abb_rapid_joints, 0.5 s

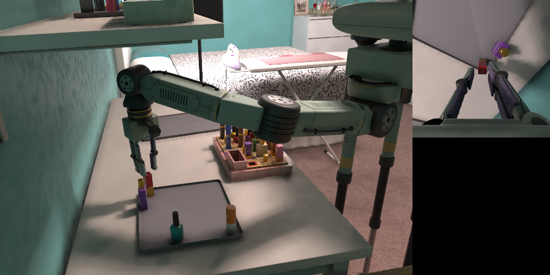R joints -7 100 82 60 -96 -102 28, 809 -262 903, -2 0 -100, 99 13 -2, 29. Torso joints 587. Base. Camera 1073 562 1344, -45 -80 -39, -86 50 -4
MoveAbsJ [-6.7,100.2,82.4,60.3,-96.1,-101.9,27.5], vmax, fine, tool0;
g_MoveTo 29.2;
Set_torso [587.1];
Set_base [0.0,0.0,0.0];

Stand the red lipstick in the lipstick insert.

MoveAbsJ [-7.0,99.1,82.9,61.5,-94.7,-100.4,27.5], vmax, fine, tool0;
Set_base [-0.1,-0.2,0.0];
